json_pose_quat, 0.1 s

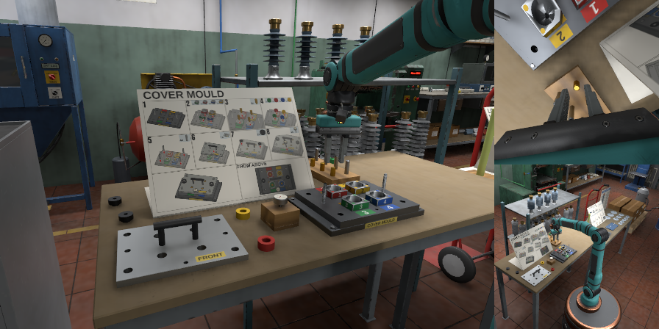R 582 -282 75, 0 0 -100, 61 79 0, 29. Base. Camera 81 434 315, 75 -60 -30, -62 -78 1
{"arm": {"position": [0.582, -0.282, 0.075], "rotation": [0.001, 0.321, 0.947, 0.001], "gripper": 0.029}, "base": [0.000, 0.000, 0.000]}

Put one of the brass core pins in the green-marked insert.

{"arm": {"position": [0.583, -0.283, 0.069], "rotation": [0.000, 0.322, 0.947, 0.002]}}
